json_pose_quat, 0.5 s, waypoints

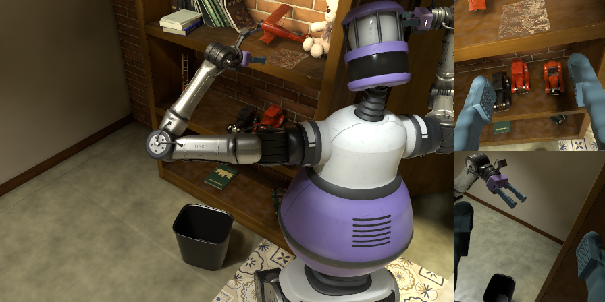R 334 -153 1383, 31 95 -7, 95 -31 -2, 100. L 446 242 1220, 68 -63 -37, -66 -75 6, 72. Camera -708 502 1738, 77 -12 -62, -14 -99 2
{"right": {"position": [0.334, -0.153, 1.383], "rotation": [0.408, -0.596, -0.423, -0.546], "gripper": 0.100}, "left": {"position": [0.446, 0.242, 1.220], "rotation": [0.222, 0.778, -0.277, 0.518], "gripper": 0.072}}

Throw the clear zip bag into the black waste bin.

{"right": {"rotation": [0.408, -0.596, -0.424, -0.546]}, "left": {"position": [0.543, 0.167, 1.190], "rotation": [0.186, 0.815, -0.270, 0.478]}}
